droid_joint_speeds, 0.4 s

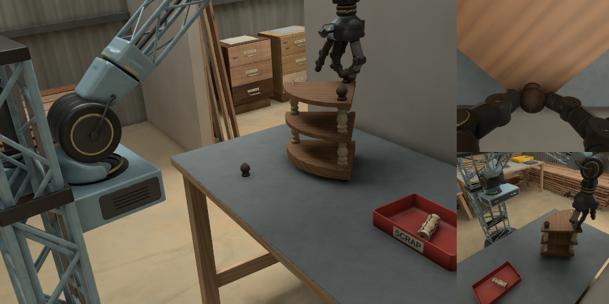R joints 3 46 6 63 -4 72 -79, 898 -1 294, 0 1 -100, 16 99 1, 26, tips 0 -26 175, 30 107 170, 0 23 177, -30 106 171. Torso joints 475. Base. Camera -215 -1014 684, 49 78 -39, 82 -57 -10

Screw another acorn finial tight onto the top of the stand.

[-0.22, -0.01, -0.42, 0.02, 0.30, -0.02, 1.52, 0.93, 0.000, 0.000, 0.000, 0.000, -0.011, 0.005, 0.000, 0.000, 0.000, 0.000, 0.000, 0.000, 0.002, 0.000, 0.000, 0.000]
